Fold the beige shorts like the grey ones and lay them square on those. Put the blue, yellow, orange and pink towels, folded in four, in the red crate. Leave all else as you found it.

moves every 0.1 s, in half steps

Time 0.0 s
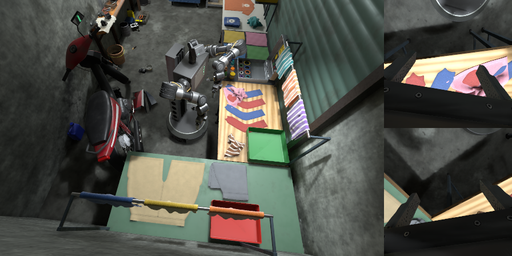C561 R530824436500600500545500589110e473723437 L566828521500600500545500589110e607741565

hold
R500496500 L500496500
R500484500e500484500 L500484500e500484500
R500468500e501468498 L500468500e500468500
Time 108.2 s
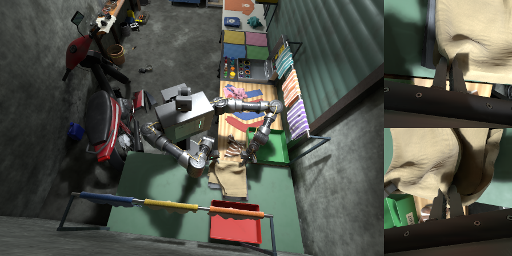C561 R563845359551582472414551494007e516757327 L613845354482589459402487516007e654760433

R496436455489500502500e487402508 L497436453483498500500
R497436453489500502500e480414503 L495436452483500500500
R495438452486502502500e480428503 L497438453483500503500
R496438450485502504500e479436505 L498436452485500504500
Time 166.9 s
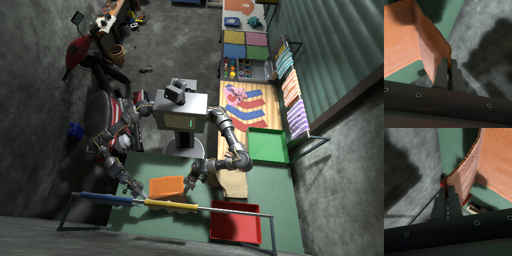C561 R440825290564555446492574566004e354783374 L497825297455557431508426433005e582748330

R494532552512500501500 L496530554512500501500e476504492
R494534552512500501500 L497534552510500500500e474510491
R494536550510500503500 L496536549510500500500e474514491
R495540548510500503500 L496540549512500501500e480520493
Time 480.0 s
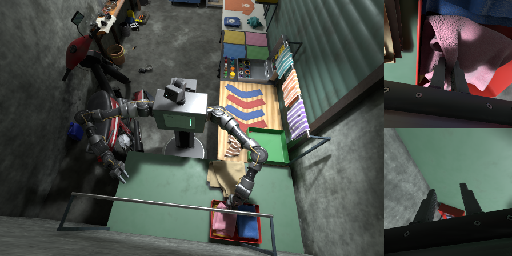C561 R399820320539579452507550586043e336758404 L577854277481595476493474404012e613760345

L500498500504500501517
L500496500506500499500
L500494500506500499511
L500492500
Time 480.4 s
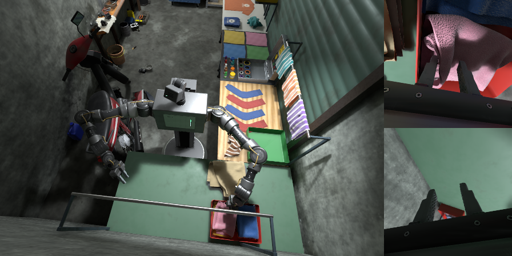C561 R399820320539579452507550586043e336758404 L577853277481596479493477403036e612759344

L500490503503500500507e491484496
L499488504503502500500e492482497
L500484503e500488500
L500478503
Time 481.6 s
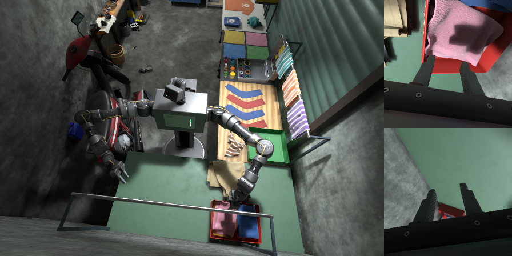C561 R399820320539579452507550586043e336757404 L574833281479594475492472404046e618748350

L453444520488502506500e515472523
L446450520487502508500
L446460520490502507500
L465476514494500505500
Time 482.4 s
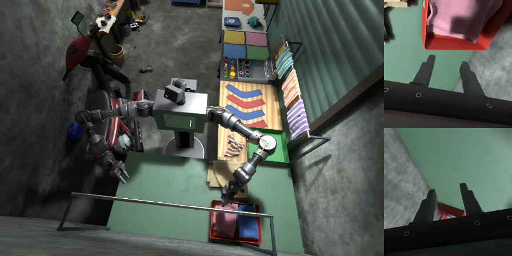C561 R399820320539579452507550586043e336758404 L562822286473590466493463407046e621744354

L500502483501500498500
L500506463501500496500
L500514443503498492500
L501520431506496492503
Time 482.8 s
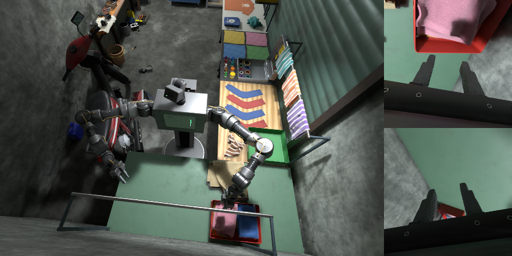C561 R399820320539579452507550586043e336758404 L562823279476591467493464407046e616744349

L500522428506496492500
L501524434504498491504
L501524444503498492500
L501526454503498492500
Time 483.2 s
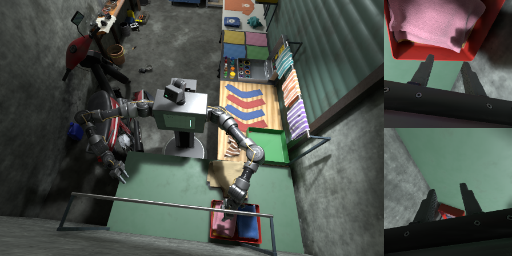C561 R399820320539579452507550586043e336758404 L562829264482594470493469405050e602746340

L499528460504498495500
L499532464505498496500
L498536469506500499500
L498538472506500499500
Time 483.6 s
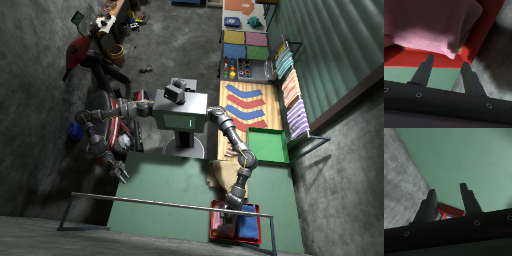C561 R399820320539579452507550586043e336758404 L562836257484595474492473404050e592751333

L498540476
L499540482503500500503
L499534487503500500500
L500528493503500500500
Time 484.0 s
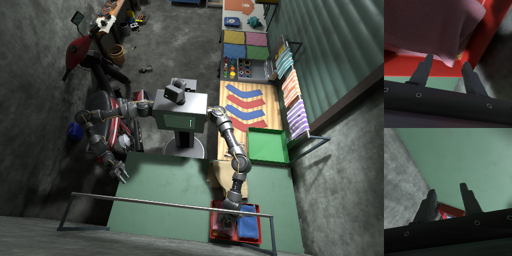C561 R399820320539579452507550586043e336758404 L562844253484596477492475403053e584758330

hold
L500504500
hold
hold
hold
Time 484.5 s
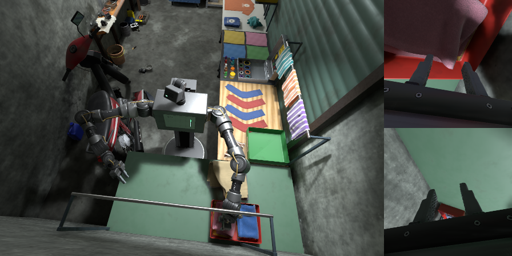C561 R399820320539579452507550586043e336758404 L562845253484596477492476403053e582760329

hold
L501508496503500500500
L500518493
L498530489504500501500
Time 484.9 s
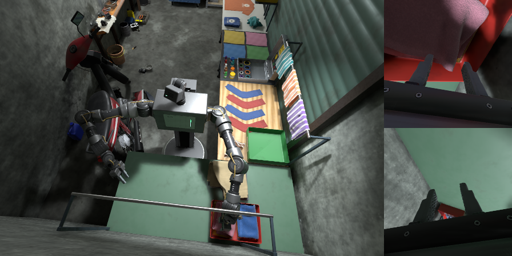C561 R399820320539579452507550586043e336758404 L562847252485596478492477403053e579762328

L499534487506500499503
L500532490
L498526496503500500500
L500520500
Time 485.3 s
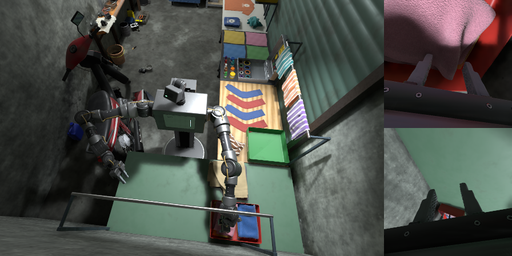C561 R399820320539579452507550586043e336758404 L561854250485597482492480402056e571769327

L500518500
L502516501
L500512500
L501506498
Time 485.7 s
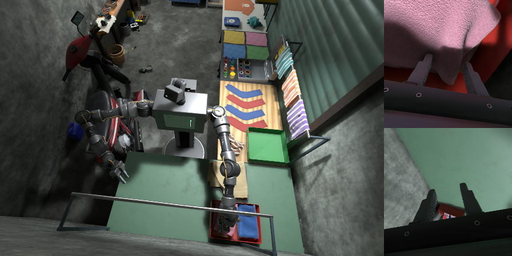C561 R399820320539579452507550586043e336758404 L562857250485597482492480402056e569772326

L500504500500500500490
L501504506
L500504510500500500482
L502502511
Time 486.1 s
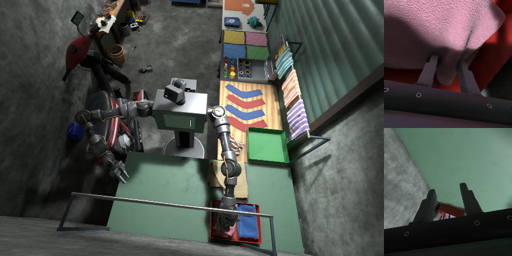C561 R399820320539579452507550586043e336758404 L562857252485597482492480402038e571772327

L502500511500500500490
L502500511
L501500508500500500492
L500502510
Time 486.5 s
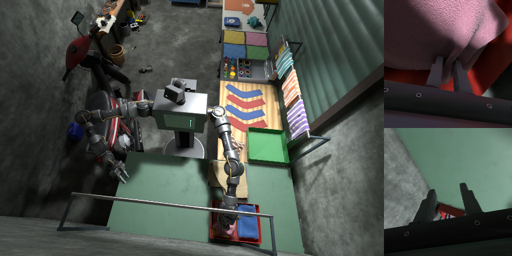C561 R399820320539579452507550586043e336758404 L562857254485597482492480402019e575770327

L500502510500500500492
L500502510
L501502508500500500494
L502500507500500500494
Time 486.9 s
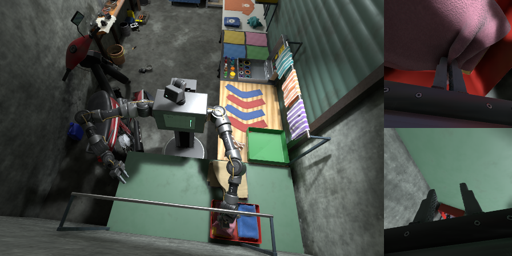C561 R399820320539579452507550586043e336758404 L562858255485597482492480402006e578769328

hold
hold
L499500502
L499500502500500500490
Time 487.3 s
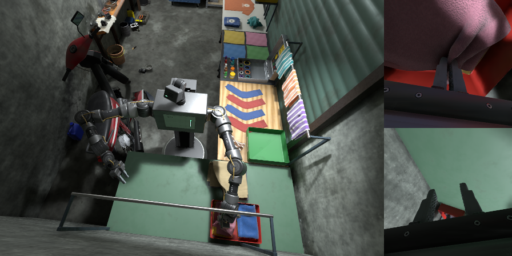C561 R399820320539579452507550586043e336758404 L562858256485597481492480402006e579768328

hold
hold
L501496498
L501494498
L501492496497500500500
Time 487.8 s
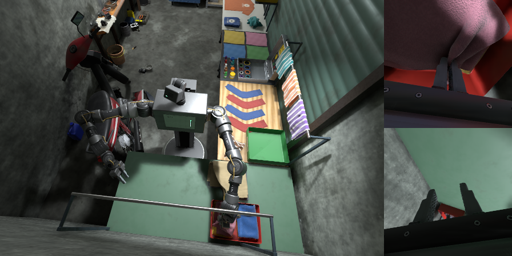C561 R399820320539579452507550586043e336758404 L562857256485597481492480402005e579768328

L500492493494500501500
L503492490494500501500
L502496487494500501500
L503498485
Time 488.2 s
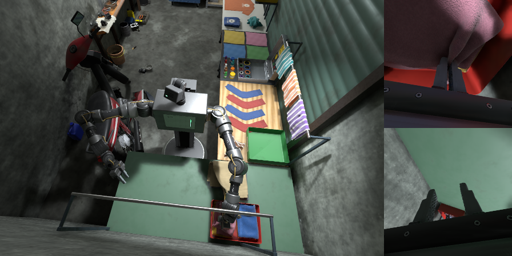C561 R399820320539579452507550586043e336758404 L562856254484596478492477403005e581768329

L502498484496498499500
L504498481496500499500
L503500480494500501500
L504500481
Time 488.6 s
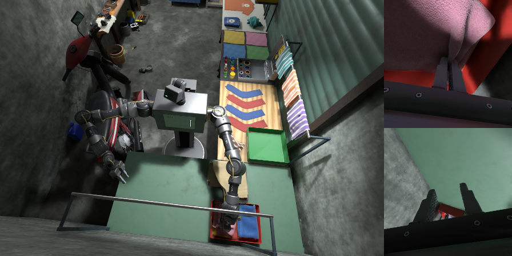C561 R399820320539579452507550586043e336758404 L563856250484596475493474404005e578769328

L503500485496500499500
hold
hold
hold
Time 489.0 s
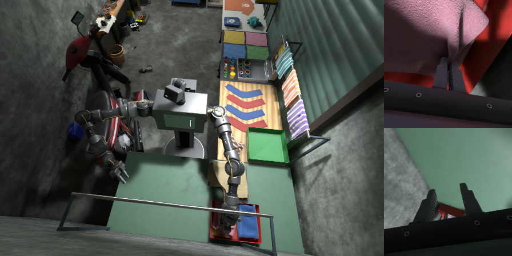C561 R399820320539579452507550586043e336758404 L563856248485595474492472404005e576770328

hold
L501500496
L501500496502500501510
L499500494
L499498492500500500515
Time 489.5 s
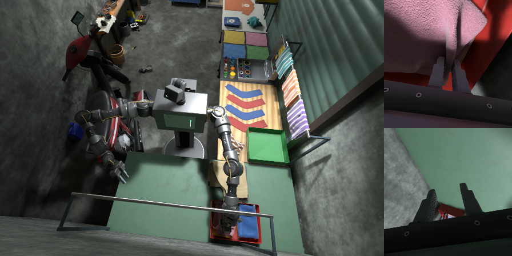C561 R399820320539579452507550586043e336758404 L563856247484595474493473404015e574771327

L499496492
L500496493500500500507
L502496494
L501496496497500500500
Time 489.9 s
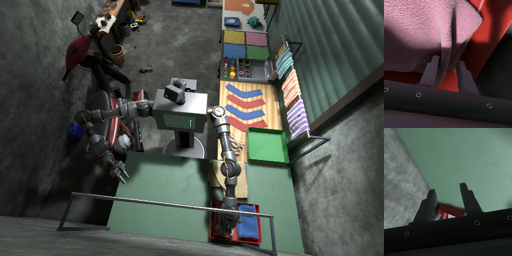C561 R399820320539579452507550586043e336758404 L563855246484595474493473404032e570773327

L500488497
L501480498496498499503
L500474497496500499500
L501470498494500501500
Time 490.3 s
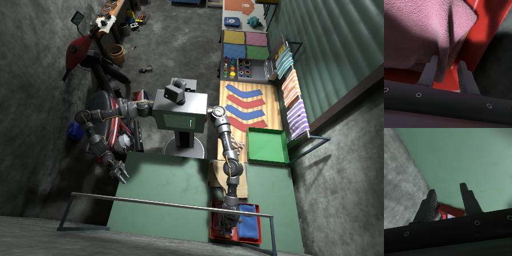C561 R399820320539579452507550586043e336758404 L563851245484595472493470405035e574769327

L499464504
L500458510497500500500
L499452519497500500500
L500452527497500500503
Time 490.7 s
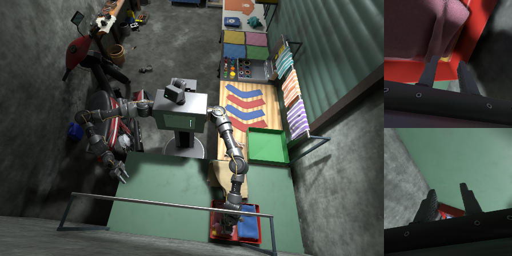C561 R399820320539579452507550586043e336758404 L563845246484594469493468406035e582762329

L499452532496500502500
L496458532496502502500
L497474520
hold
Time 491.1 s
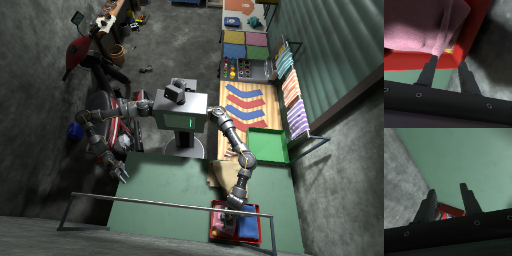C561 R399820320539579452507550586043e336758404 L563835253483593466493465407038e593755333

hold
hold
hold
hold
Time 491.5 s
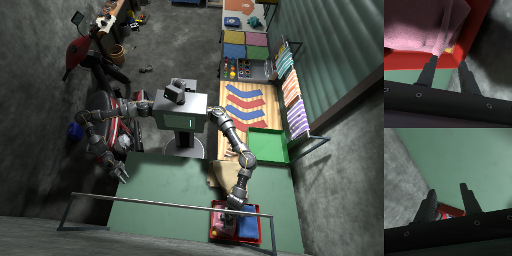C561 R399820320539579452507550586043e336758404 L563835253483593467493465406038e593755333

L498510503500500500496
L495522506503498500486
L491536509507498498500
L490540507508498496482
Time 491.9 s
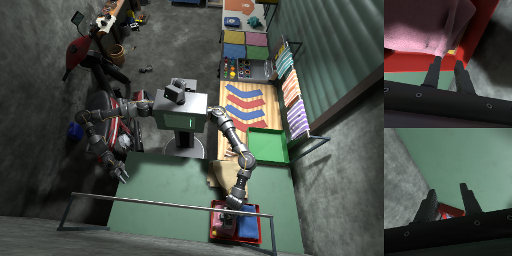C561 R399820320539579452507550586043e336758404 L562839254484594469493467406024e591757333

L492542507508500493500
L495538506506498495500
L497532500505498496500
L500528497
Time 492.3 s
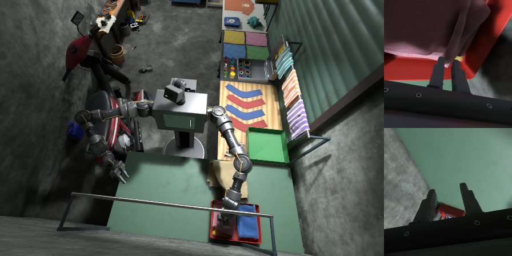C561 R399820320539579452507550586043e336758404 L561846255487595473493472404014e586762330

L499522492
L498520489
L498516486
L501514486
